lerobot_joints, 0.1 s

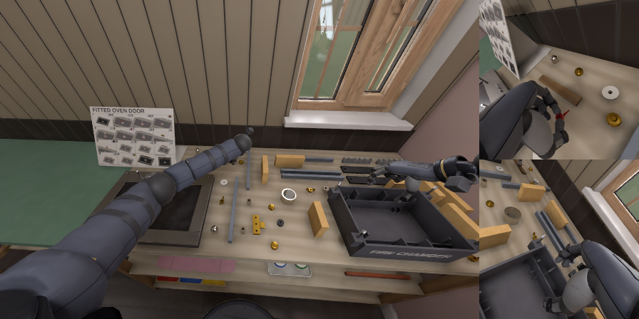R joints 53 81 -49 101 97 -61 -20, 508 -402 185, 0 0 -100, 82 57 0, 63, tips 15 8 124, 23 86 126, 6 86 125, -10 40 66, -21 39 60. L joints 64 12 -67 61 21 -96 113, 693 150 58, 19 -7 -98, -36 -93 0, 1, tips 17 -34 106, 19 -57 108, 6 -44 68, -10 -40 60, -21 -39 55. Torso joints 661. Base. Head 8 42. Camera 133 11 599, 73 11 -67, 14 -99 0
{"right_j1.pos": 53.3, "right_j2.pos": 80.9, "right_j3.pos": -48.8, "right_j4.pos": 100.9, "right_j5.pos": 97.3, "right_j6.pos": -60.8, "right_j7.pos": -19.7, "right_grip.pos": 66, "right_thumb_x.pos": 14.8, "right_thumb_y.pos": 7.7, "right_thumb_z.pos": 124.3, "right_index_x.pos": 23.4, "right_index_y.pos": 85.7, "right_index_z.pos": 125.5, "right_middle_x.pos": 6.2, "right_middle_y.pos": 85.7, "right_middle_z.pos": 125.3, "right_ring_x.pos": -10.2, "right_ring_y.pos": 40.1, "right_ring_z.pos": 65.8, "right_little_x.pos": -21.4, "right_little_y.pos": 39.4, "right_little_z.pos": 59.6, "left_j1.pos": 64.2, "left_j2.pos": 11.6, "left_j3.pos": -66.6, "left_j4.pos": 60.9, "left_j5.pos": 21.0, "left_j6.pos": -96.2, "left_j7.pos": 113.2, "left_grip.pos": 1, "left_thumb_x.pos": 17.5, "left_thumb_y.pos": -34.3, "left_thumb_z.pos": 105.7, "left_index_x.pos": 18.6, "left_index_y.pos": -57.5, "left_index_z.pos": 107.9, "left_middle_x.pos": 6.4, "left_middle_y.pos": -43.5, "left_middle_z.pos": 68.0, "left_ring_x.pos": -9.8, "left_ring_y.pos": -40.2, "left_ring_z.pos": 60.0, "left_little_x.pos": -21.0, "left_little_y.pos": -39.5, "left_little_z.pos": 54.6, "t1.pos": 660.7, "forward.pos": 0.0, "left.pos": 0.0, "turn_left.pos": 0.0, "pan.pos": 8.2, "tilt.pos": 42.1}

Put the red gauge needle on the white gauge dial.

{"right_j1.pos": 53.2, "right_j2.pos": 80.9, "right_j3.pos": -48.9, "right_j4.pos": 101.0, "right_j5.pos": 97.2, "right_j6.pos": -60.7, "right_j7.pos": -19.7, "right_grip.pos": 66, "right_thumb_x.pos": 14.8, "right_thumb_y.pos": 7.3, "right_thumb_z.pos": 124.3, "right_index_x.pos": 23.4, "right_index_y.pos": 85.7, "right_index_z.pos": 125.5, "right_middle_x.pos": 6.1, "right_middle_y.pos": 85.9, "right_middle_z.pos": 125.3, "right_ring_x.pos": -10.2, "right_ring_y.pos": 40.0, "right_ring_z.pos": 65.8, "right_little_x.pos": -21.1, "right_little_y.pos": 39.5, "right_little_z.pos": 59.6, "left_j1.pos": 63.4, "left_j2.pos": 19.0, "left_j3.pos": -64.7, "left_j4.pos": 74.4, "left_j5.pos": 22.7, "left_j6.pos": -104.1, "left_j7.pos": 114.5, "left_grip.pos": 0, "left_thumb_x.pos": 17.6, "left_thumb_y.pos": -37.0, "left_thumb_z.pos": 104.5, "left_index_x.pos": 19.4, "left_index_y.pos": -53.8, "left_index_z.pos": 106.4, "left_middle_x.pos": 6.4, "left_middle_y.pos": -43.5, "left_middle_z.pos": 65.9, "left_ring_x.pos": -9.8, "left_ring_y.pos": -41.3, "left_ring_z.pos": 58.4, "left_little_x.pos": -20.8, "left_little_y.pos": -39.7, "left_little_z.pos": 53.3, "t1.pos": 661.1, "forward.pos": 0.0, "left.pos": 0.0, "turn_left.pos": 0.0, "pan.pos": 8.2, "tilt.pos": 42.1}
